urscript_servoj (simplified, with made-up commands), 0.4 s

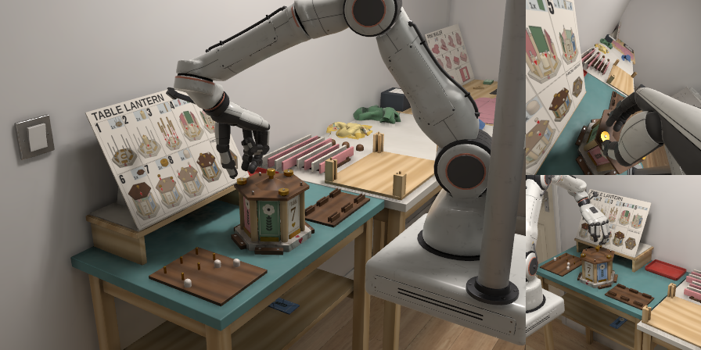R joints -19 27 90 -65 101 95, 609 49 190, -1 -3 -100, -13 -99 3, 30, tips 21 40 176, 34 91 178, 9 92 177, -14 57 94, -30 56 84. Torso joints 530. Base. Camera -338 1160 720, 58 -73 -35, -79 -61 -3
servoj([-0.3337, 0.4662, 1.5727, -1.1405, 1.7708, 1.6602])
rq_move(200)
set_thumb([0.021, 0.040, 0.176])
set_index([0.034, 0.091, 0.178])
set_middle([0.009, 0.092, 0.177])
set_ring([-0.014, 0.057, 0.094])
set_little([-0.030, 0.056, 0.084])
set_torso([0.530])
set_base([0.000, 0.000, 0.0000])

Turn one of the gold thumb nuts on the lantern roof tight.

servoj([-0.3382, 0.4721, 1.5746, -1.1479, 1.7700, 1.6618])
set_thumb([0.021, 0.041, 0.177])
set_index([0.034, 0.093, 0.178])
set_middle([0.009, 0.092, 0.178])
set_little([-0.030, 0.056, 0.085])
set_base([0.000, 0.000, 0.0002])
